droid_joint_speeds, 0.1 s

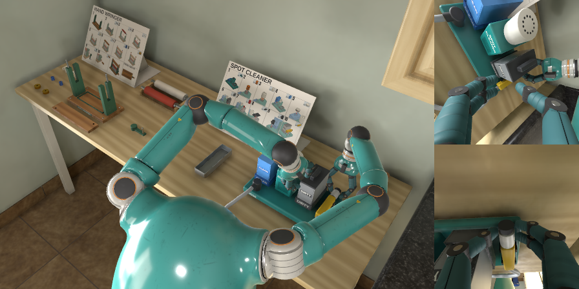R joints 98 61 -71 61 -78 101 -53, 562 -315 51, -30 6 -95, -24 -97 1, 27, tips 0 -22 145, 12 22 146, -12 23 146. L joints 138 19 -78 96 -98 81 70, 420 -197 208, 47 -19 -86, 65 -58 49, 29, tips 0 24 146, 12 -23 147, -12 -22 146. Torso joints 412. Base. Camera -513 -312 1219, 66 30 -69, 41 -91 0

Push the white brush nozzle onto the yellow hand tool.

[0.01, 0.01, 0.01, 0.01, 0.01, 0.02, 0.01, 0.75, 0.000, 0.000, 0.000, 0.000, 0.000, 0.000, 0.000, -0.013, 0.001, 0.01, 0.53, -0.05, 0.57, 0.09, 0.21, -0.60, 0.76, 0.000, 0.000, 0.000, 0.000, 0.000, 0.000, 0.000, 0.000, 0.000, 0.000, 0.000, 0.000, 0.00]
